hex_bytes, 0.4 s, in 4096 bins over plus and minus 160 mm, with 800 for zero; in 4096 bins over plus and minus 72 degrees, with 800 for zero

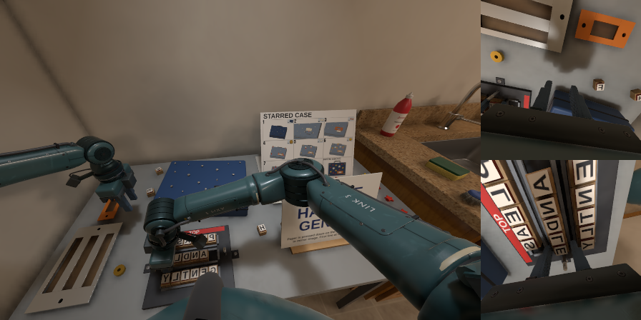R -202 515 195, -19 98 -3, 15 0 -99, 36. L -358 452 344, 1 100 0, -15 0 99, 35. Base. Camera 550, 0 62 78, 100 0 0

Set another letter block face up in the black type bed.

7EF8007B0800800800AF47B18017CC800800800AF3800800800
